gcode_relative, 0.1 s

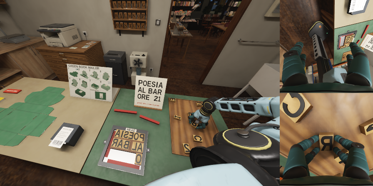R 253 -532 32, 0 0 -100, 96 28 0, 36, tips 18 -26 131, 19 27 131, -19 27 131, -19 -27 131. L 245 432 350, 0 -39 -92, 72 -64 27, 112, tips 19 66 131, 19 -66 131, -19 -66 131, -19 66 131. Base. Camera 125 -35 654, 65 -30 -70, -42 -91 0

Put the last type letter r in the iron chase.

T1 G91 G1 X0.1 Y-0.1 Z-0.3 A0.0 B0.0 C0.0 S28.5
T1 M100 (thumb) 0.0 1.8 0.0
T1 M100 (index) 0.0 -1.6 0.0
T1 M100 (middle) 0.0 -1.4 0.0
T1 M100 (ring) 0.0 1.4 0.0
